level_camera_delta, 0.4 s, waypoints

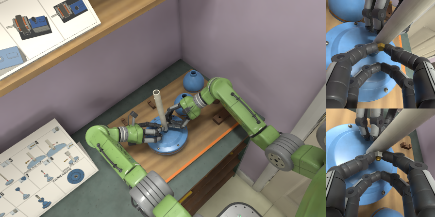R -74 819 501, -80 58 -15, -51 -52 68, 7, tips 18 -14 145, 18 9 146, -18 4 145, -18 -5 145. L -117 823 456, 81 50 30, 54 -45 -71, 6, tips 17 11 146, 18 -11 146, -18 -4 145, -18 5 144. Base. Camera 1786, -10 82 57, 99 12 0

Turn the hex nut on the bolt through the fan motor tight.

R501502497480499485493t500527485i500458469m500464472r500537472 L500502501514501512494t500472483i502541471m500536472r500464473 B500500500
